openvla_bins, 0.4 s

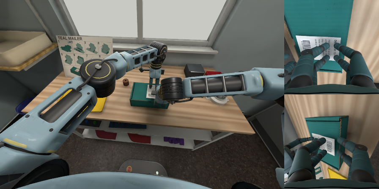R 93 12 519, 0 13 99, -13 98 -12, 27, tips 18 -21 131, 19 22 131, -19 22 131, -19 -21 131. L 73 -57 607, -1 70 72, 10 -71 69, 9, tips 19 13 131, 19 -12 131, -19 -12 131, -19 13 131. Base. Head 6 50. Camera 521, 0 -64 -77

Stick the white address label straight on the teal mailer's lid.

160 120 136 87 93 135 61 128 128 128 128 128 128 128 128 128 128 128 128 128 128 128 128 128 128 41 128 128 128 128 128 128 128 128 128 128 128 128 128 128 128 128 128
